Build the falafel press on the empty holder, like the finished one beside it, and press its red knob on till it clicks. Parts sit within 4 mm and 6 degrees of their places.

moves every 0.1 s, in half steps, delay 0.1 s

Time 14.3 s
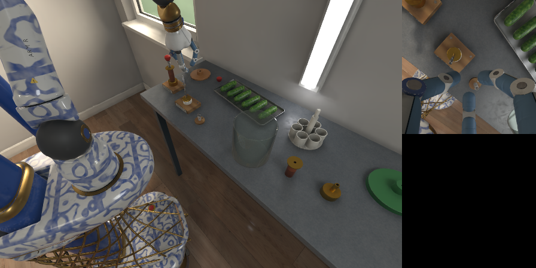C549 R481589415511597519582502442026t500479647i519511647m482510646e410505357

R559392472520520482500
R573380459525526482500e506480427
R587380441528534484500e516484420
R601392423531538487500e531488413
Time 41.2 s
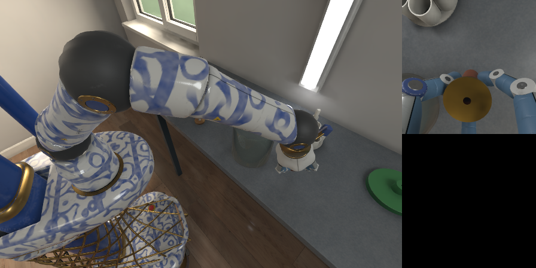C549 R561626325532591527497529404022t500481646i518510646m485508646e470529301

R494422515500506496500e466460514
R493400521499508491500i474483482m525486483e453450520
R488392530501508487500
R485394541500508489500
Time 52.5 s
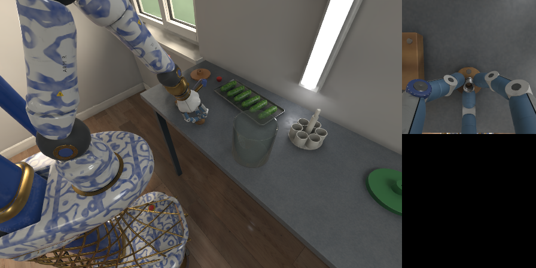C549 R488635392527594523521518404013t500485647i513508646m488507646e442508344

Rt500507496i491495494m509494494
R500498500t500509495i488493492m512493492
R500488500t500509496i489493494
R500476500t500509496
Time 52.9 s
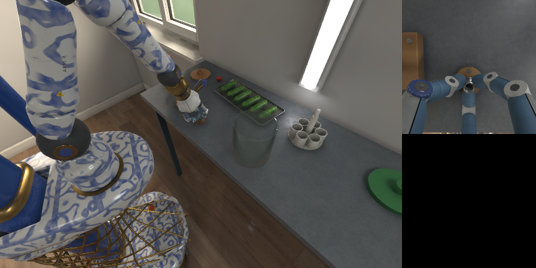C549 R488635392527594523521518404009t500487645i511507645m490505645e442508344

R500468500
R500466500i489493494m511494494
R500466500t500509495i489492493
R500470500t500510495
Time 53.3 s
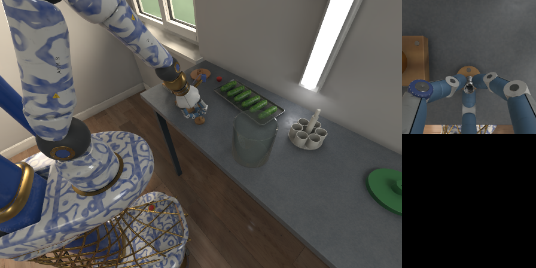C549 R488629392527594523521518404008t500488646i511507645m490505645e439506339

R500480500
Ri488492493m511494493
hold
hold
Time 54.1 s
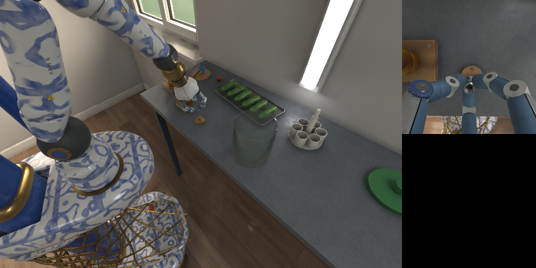C549 R487621394526594523522518404007t500488645i511506645m491505645e435503335

R468412552500484504500
R465410553497484507500
R461418558488482513500
R459434559484480517500
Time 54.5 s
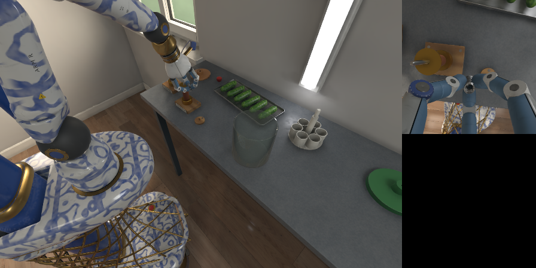C549 R480603404521594525532518407007t500488646i511506645m491505645e426501333

R463460552486482514500t500514492i483488488
R471484540492486510500
R482496523
hold
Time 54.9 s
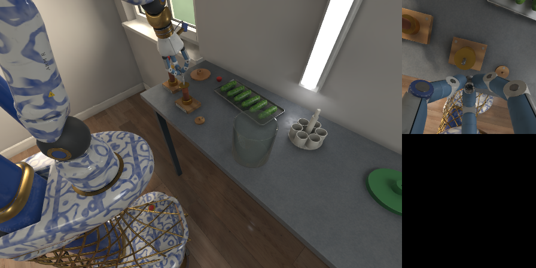C549 R472594415509598518543513410007t500488646i511506645m491505645e431502336

hold
Rm514491491
R501500503
R508506512502500501500
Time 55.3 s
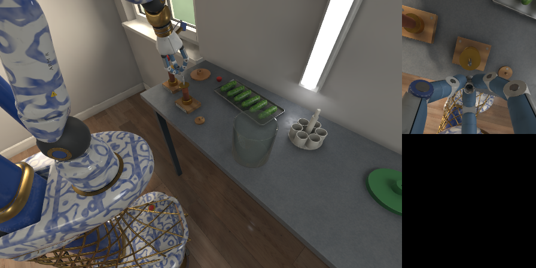C549 R471594416509598518543513411007t500488645i511506645m491505645e431503337

R515512521
R513518521503500499500
R508520512503500499500
R503524503
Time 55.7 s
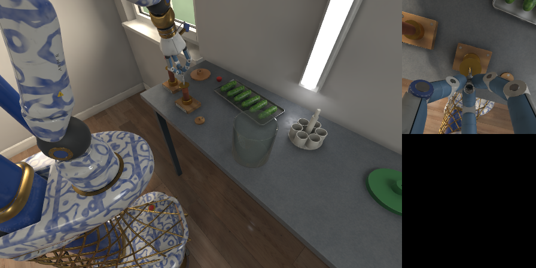C549 R473597419508598519543514411007t500488645i511506645m491505645e436504339

R503530499
R500540500
R500546500
R502540501
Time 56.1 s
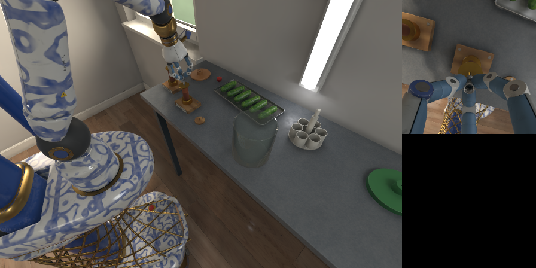C549 R474604420508598520543514411007t500488645i511506645m491505645e439505340

R500528500
R500514500
hold
R501500498
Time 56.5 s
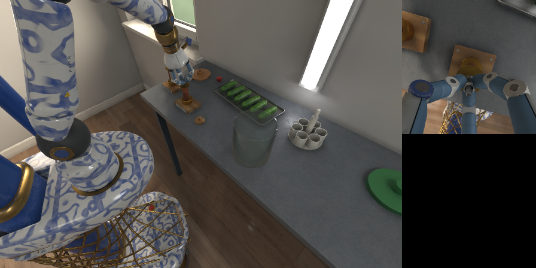C549 R474609420509598520543514411007t500488645i511506645m491505645e441507342

hold
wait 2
Rt500508496i491493495m508495496
Rt500501500i499499500m501500500
Rt500499500i501500500m499500500
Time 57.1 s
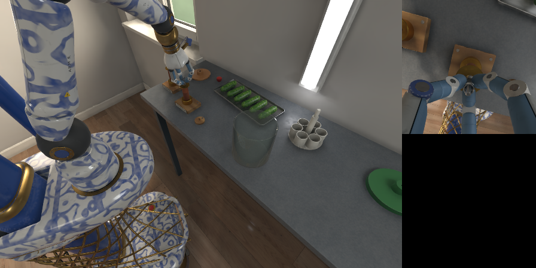C549 R474609419509598520543514411008t500488646i511506645m491505645e441507342

Rt500499500i501501500m499501500
Rt500498499i501501499m498501499
Rt500498499i502501499
Rt500497500i503501500m497502500
Ri502501500
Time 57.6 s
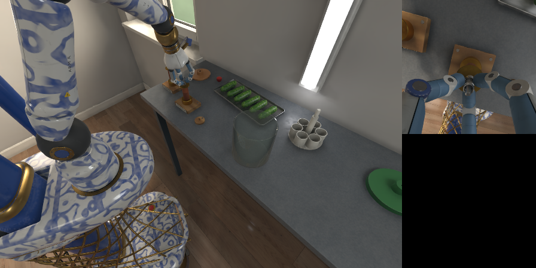C549 R474609419509598520543514411013t500485646i513508645m489506645e441507342

R500490500t500495501i505503501m494504501
R500468500t500495501m494503501
R503444503m495503501
R509426510i502501501
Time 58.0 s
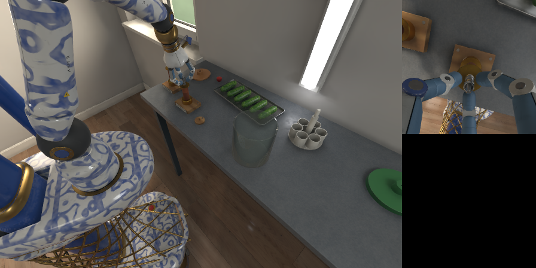C549 R474606419509598520543514411023t500480646i517510646m484509646e440506341

R517430518t500499500m498501501
R522454526
R522480524
R514494514
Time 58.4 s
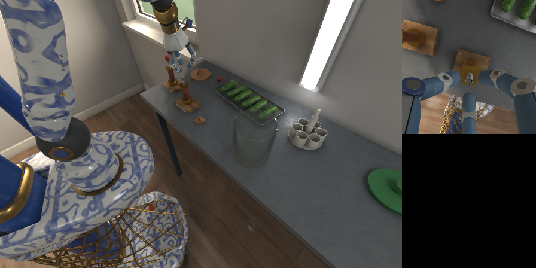C549 R477593423509598520543515411028t500478647i519511647m481511647e438505341

hold
hold
R500500500
B502502500
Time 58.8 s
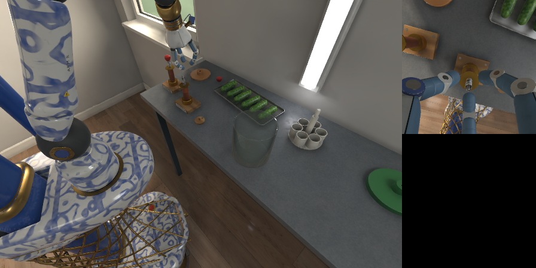C549 R478593425508598520543514411028t500478647i519511647m481511647e440506342

R500500500 B510510500
B521521500
B529530500
B531532500
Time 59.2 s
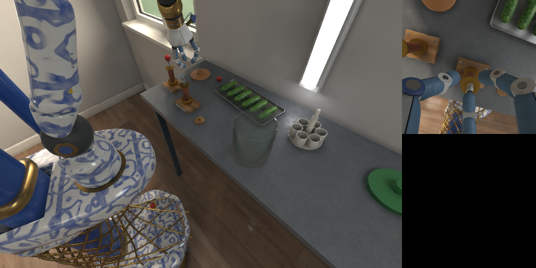C549 R481592429509598520543515411028t500478647i519511647m481511647e442506347

B527527500
B517517500
hold
hold
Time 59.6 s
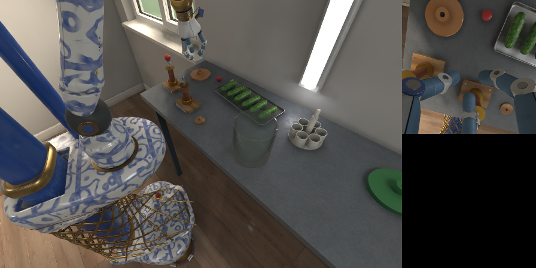C549 R487593445508598520543514411028t500478647i519511647m481511647e449506361

hold
hold
hold
hold
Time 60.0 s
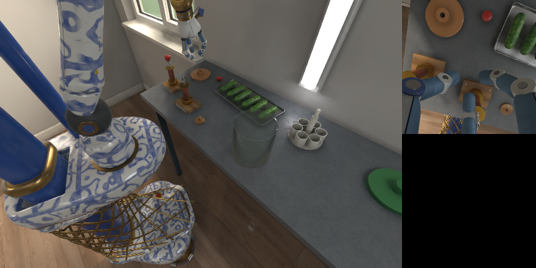C549 R487593444509598520543514411028t500478647i519511647m481511647e448506361

R518502514498492499500t500498500i502501500m498501500
R537508530497484497500t500493500i506504500m494504500
R549526539502478490500t500493500
R549542539509474482500
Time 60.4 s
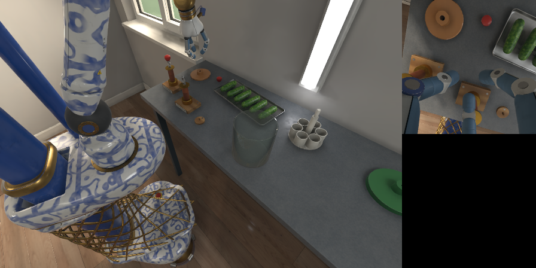C549 R490593447508598519548513413032t500476647i521512647m479512647e453509364

R542558535514472477500
R538570529514472477500m499500500
R536576528502472486500
R536574528486472497500
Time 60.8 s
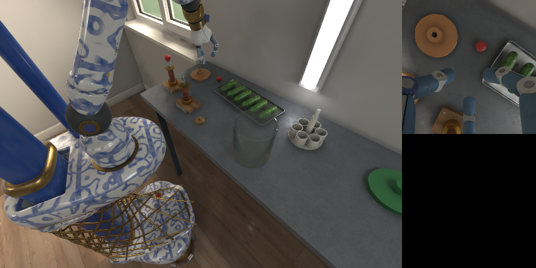C549 R500605455516594528565511425042t500471647i525515647m475515647e460514368

R534568527474476505500e564574554
R529558523472478510500
R528554520471480512500
R528554520473480513500
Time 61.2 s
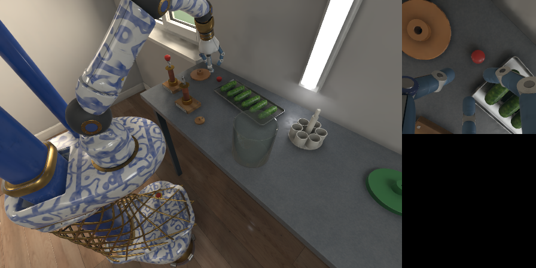C549 R507618460510598517578503437042t500471647i525515647m475515647e472528378

R525552519481482509500
R520542515490484503500
R512524507496490498500
hold
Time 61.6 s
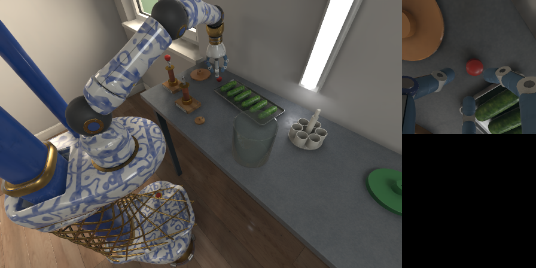C549 R511629463502600503586500448042t500471647i525515647m475515647e478544390

hold
hold
hold
R507518505
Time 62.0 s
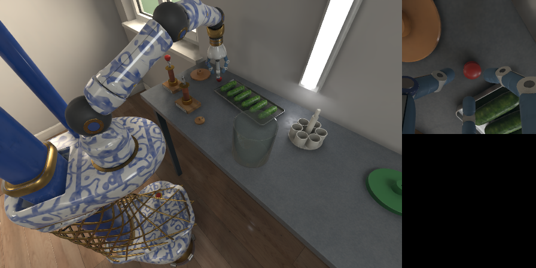C549 R512630463502600503586499450042t500471647i525515647m475515647e478545390

R511536509500502500500
R508542508
R503534503
R500520500
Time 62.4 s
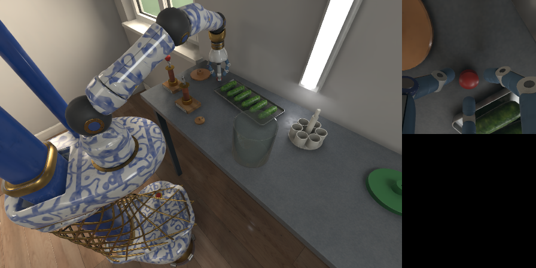C549 R514636465502600503586500449042t500471647i525515647m475515647e479550393

hold
hold
hold
hold
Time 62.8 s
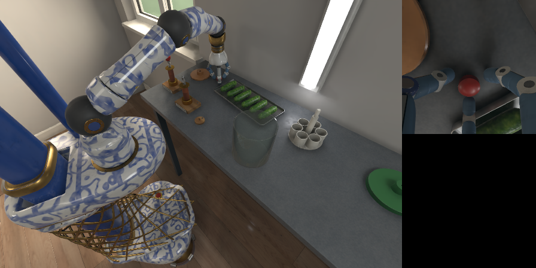C549 R514638465502600503586499449042t500471647i525515647m475515647e479551393

hold
Rt500505500i496497500m505497500
hold
Rt500505500i496497500m505497500
Rt500505500i495497500m505497500
Rt500505500i495498500m504498500
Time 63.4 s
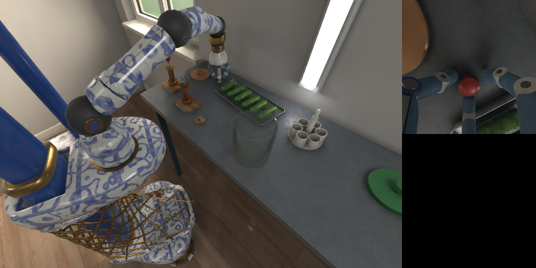C549 R514638465502600503586499449033t500475647i522512647m479512647e479551393

Rt500504499i495497498m505497498
Rt500515493i481489490m520489489
Rt500523488i472483481m529483480
R500490500t500524487i472484481m529483480
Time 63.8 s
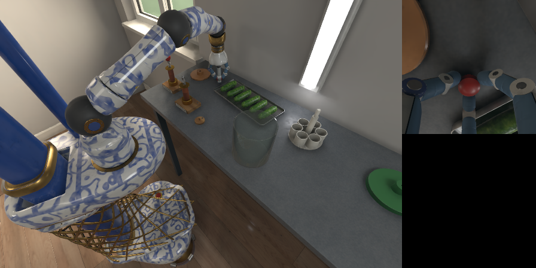C549 R514638465502600503586499449023t500480646i517510646m483510646e479551393

R500476500t500525486i470484479m530482478
R500464500t500524487i471484480m529483479
R500458500t500522488i472485481m528483480
R500466500t500521488i473485482m527484481
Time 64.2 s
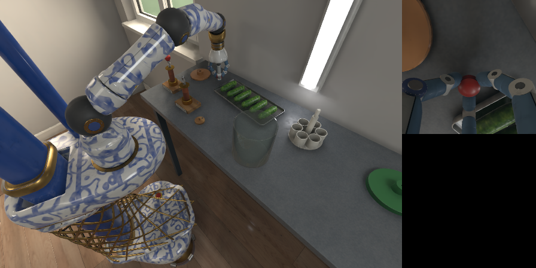C549 R514634465502600503586499449021t500482646i516509645m484509646e478549393

R501482498t500521489i474486483m526484482
Rt500520489
hold
Ri475486484m526485483
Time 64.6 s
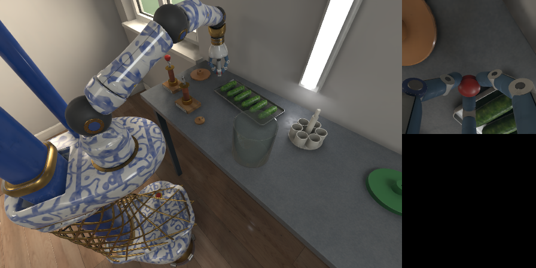C549 R514630465502600503586500449021t500481646i516509645m484509646e477547392

R495490496
R486472486503500499500
R478452474509502493500e493434449
R472438463519504486500
R467436458525504482500
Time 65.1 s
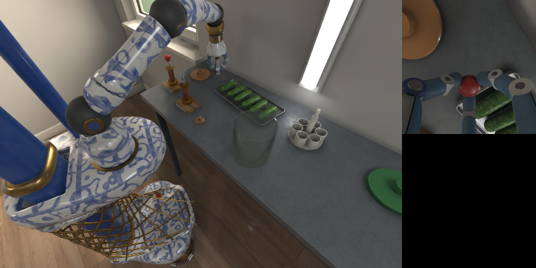C549 R511625462504600506586499448021t500481645i516509645m484510646e476540387

R464440457528502479500
R461444454530502480500
R456444445529502482500
R449444436520504489500
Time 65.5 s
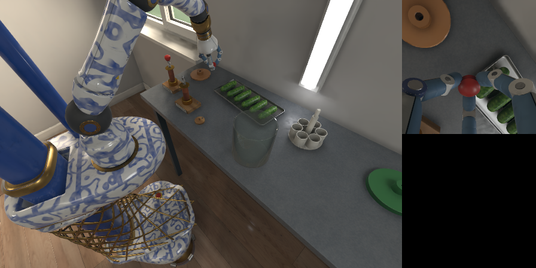C549 R505612454520595525584497446021t500481645i517509645m484510646e465518370

R443446429508504497500
R441454428495504507500
R443462429482504517500
R447472435475504524500
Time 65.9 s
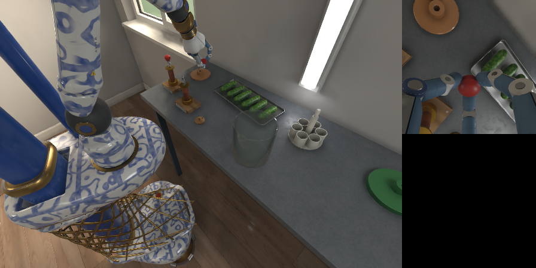C549 R494601440525591532582498443021t500481645i516509645m484510646e446504356

R452480439472502527500
R450486438472502527500i474487484m525484483
R446490432472502525500
R446494437479502519500
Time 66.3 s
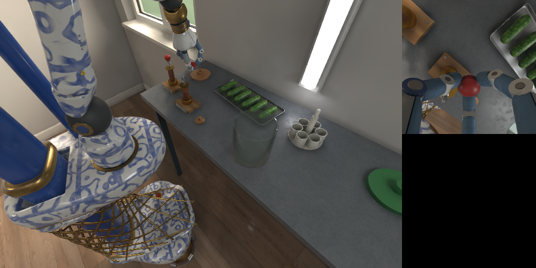C549 R483597426510598515581500441021t500481645i516509645m484510646e438502353

R458496450489502511500
R472498469
hold
R497500497
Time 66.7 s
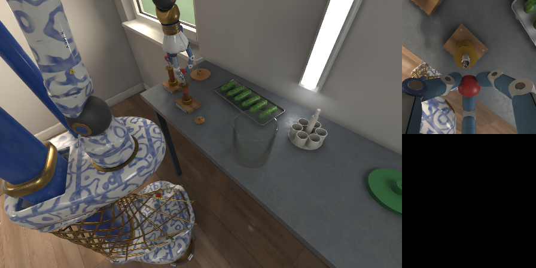C549 R474596415503600506580501439021t500481645i516509645m484509646e428500352

hold
hold
hold
R501504513
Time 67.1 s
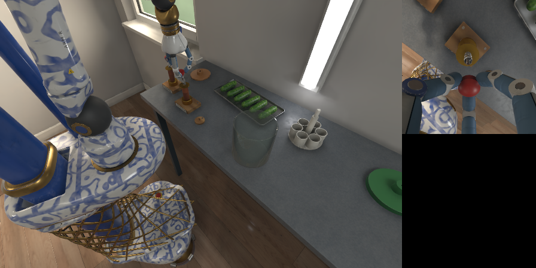C549 R474596415502600506580502440021t500481645i516509645m484509646e428500352

R502508527
R502512527502500501500e541508500
R501514518
R501514509
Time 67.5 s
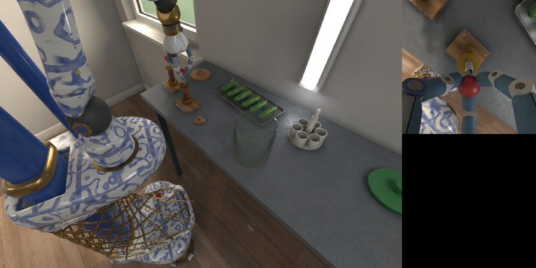C549 R474598419502600506580502440021t500481645i516509645m484509646e434501352

R500512506
R499512502
R500512500
hold
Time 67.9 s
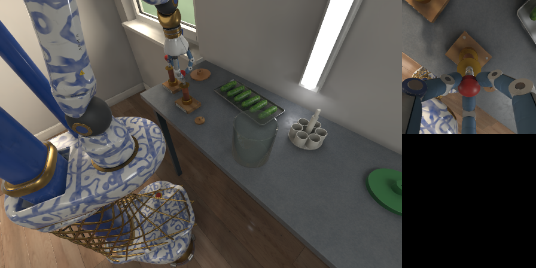C549 R474601420502600506580502440021t500481645i516509645m484509646e438502352

hold
R500500500
hold
R500502500
R500510500
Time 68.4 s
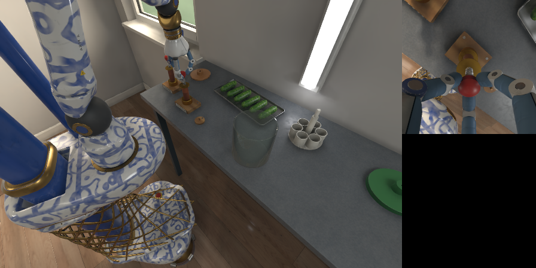C549 R474601420502600506580502440021t500482645i516510645m484509646e438502352

R500520500
R500528500i474486483m526484482
R500536500t500522488i472484480m529483480
R500534500t500526484i468481475m534481474
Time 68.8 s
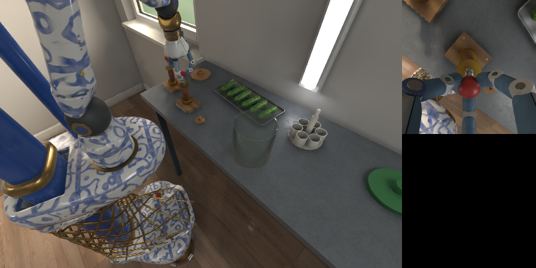C549 R474602420503600507580502440021t500482645i516509645m484509644e439502352

R500528500t500531480i463479469m538478469
R500514500t500532479i462478468m539478467
R498480499t500523484i472485477m528482475
R499464497t500518489i478489484m522485482
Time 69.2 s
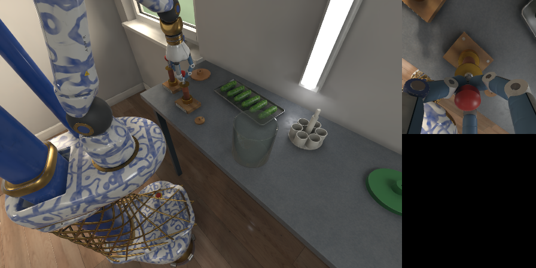C549 R474605420502600506580502440006t500488642i509504641m492507642e441503353

R500468500t500513493i483493490m515487489
R502478501t500510495i486495493m512489492
R500488500t500509496i488496494m510489493
Rt500507497i490497495m508491494
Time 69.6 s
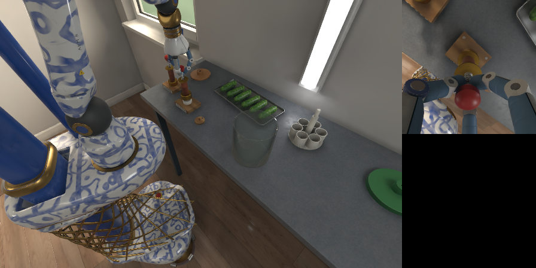C549 R474600420502600506580502440007t500487643i510504642m491506643e437501352

Rt500504498i495499497m505494496
Rt500502500i499501500m502496499
Rt500499500i502502501m500498500
Rt500498501i503502502m498499501
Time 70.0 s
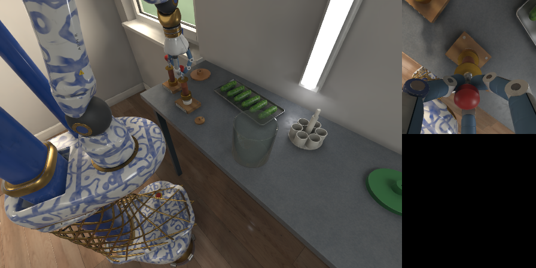C549 R474600420502600506580502440010t500485644i510506643m489505644e437501352

Ri504502502m498500501
Rt500498501m497501501
Ri503502501m498502500
Rt500497501i504502501m498504501
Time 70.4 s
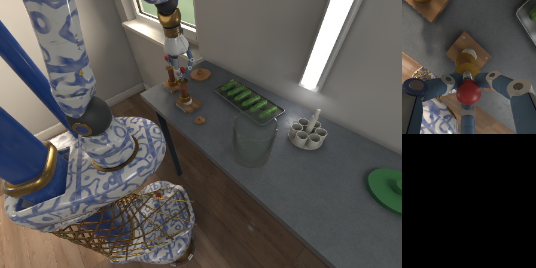C549 R474600420502600506580502440018t500482646i515508645m485506646e437501352

hold
Rt500501499i498498499m503501499
Rt500506498i493496497m508496497
R501498498t500511495i486492493m514492492
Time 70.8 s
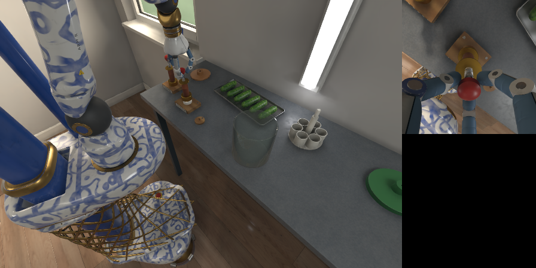C549 R474600420502600506580502440022t500480646i517510646m484510646e437501352

R500494494t500515493i481490489m518489489
R500492494t500512494i485491491m514491491
Rt500509496i488493494m511493494
Rt500507497i490494495m510494495
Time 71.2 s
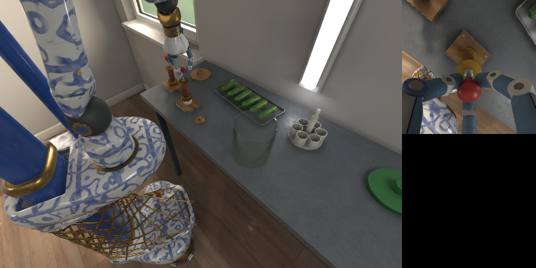C549 R474599419502600506580502440017t500483645i515508645m487508645e436501352

hold
Rt500506497i491495495m509494495
Rt500505498i492496496m507495496
R501498503498500499500t500504498i493496497m506496497
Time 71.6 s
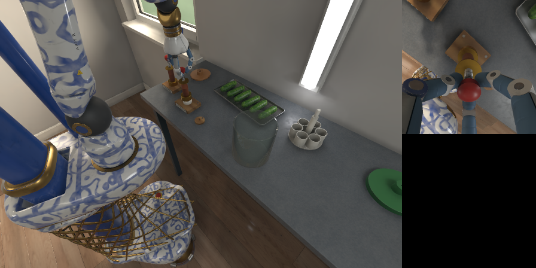C549 R474599419502600506580502440017t500483645i515508645m486508645e436501352

R501500503496500498500t500505498m507496497
R500500504494500500500
Ri492495496m508496496
hold
